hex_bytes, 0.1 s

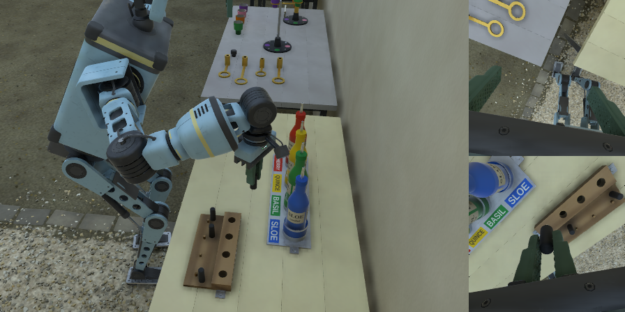R 53 690 776, -1 100 0, -59 -1 -80, 16. L -18 566 1651, 0 100 0, 6 0 -100, 110. Base. Camera 945, 0 63 78, 100 -1 0

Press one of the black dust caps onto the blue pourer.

8A6738758800800800FFF800800800800800800000800800800
